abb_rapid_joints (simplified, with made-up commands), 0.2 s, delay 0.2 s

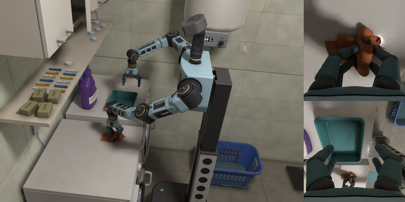R joints 92 74 -110 103 -94 72 30, 437 -376 1052, 1 0 -100, -100 0 -1, 94, tips 19 -55 131, 19 55 131, -19 55 131, -19 -55 131. L joints 49 -7 -68 38 45 -73 40, 494 -8 874, -1 0 -100, -100 7 1, 15, tips 18 37 130, 19 5 126, -19 3 128, -19 32 130. Torso joints 886. Base. Camera 187 1386 2106, 5 -83 -56, -99 -9 6
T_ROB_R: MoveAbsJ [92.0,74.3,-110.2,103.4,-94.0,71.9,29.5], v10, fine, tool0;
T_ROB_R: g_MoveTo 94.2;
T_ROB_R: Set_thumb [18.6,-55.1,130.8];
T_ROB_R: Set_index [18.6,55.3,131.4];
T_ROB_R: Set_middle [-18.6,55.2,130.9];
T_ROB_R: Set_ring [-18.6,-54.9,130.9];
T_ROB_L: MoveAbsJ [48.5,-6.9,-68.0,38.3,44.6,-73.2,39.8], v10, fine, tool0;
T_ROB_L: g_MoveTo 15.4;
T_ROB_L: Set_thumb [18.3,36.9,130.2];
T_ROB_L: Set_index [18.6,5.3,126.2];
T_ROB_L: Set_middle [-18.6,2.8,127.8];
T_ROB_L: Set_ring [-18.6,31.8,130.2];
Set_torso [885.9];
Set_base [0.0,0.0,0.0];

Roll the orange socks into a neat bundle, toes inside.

T_ROB_R: MoveAbsJ [92.0,74.1,-110.2,103.1,-93.9,71.9,29.4], v10, fine, tool0;
T_ROB_R: g_MoveTo 94.7;
T_ROB_R: Set_thumb [18.6,-55.3,130.8];
T_ROB_R: Set_index [18.6,55.7,131.3];
T_ROB_R: Set_middle [-18.6,55.6,130.8];
T_ROB_R: Set_ring [-18.6,-55.3,130.9];
T_ROB_L: MoveAbsJ [48.6,-7.5,-68.3,36.8,44.1,-71.9,39.6], v30, fine, tool0;
T_ROB_L: g_MoveTo 0.0;
T_ROB_L: Set_thumb [18.3,5.7,121.9];
T_ROB_L: Set_index [18.6,34.2,102.9];
T_ROB_L: Set_middle [-18.6,35.6,101.3];
T_ROB_L: Set_ring [-18.6,-11.6,111.1];
Set_base [-0.1,0.0,0.0];
